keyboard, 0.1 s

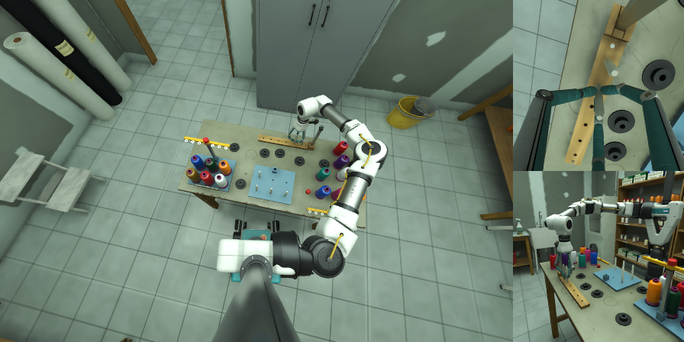R 237 976 583, 0 100 0, -41 1 -91, 6, tips 0 -9 199, 9 5 199, -8 5 200. Base. Camera 1036, 0 93 36, 100 0 0

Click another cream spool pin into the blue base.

> a2 r14 s4 x6
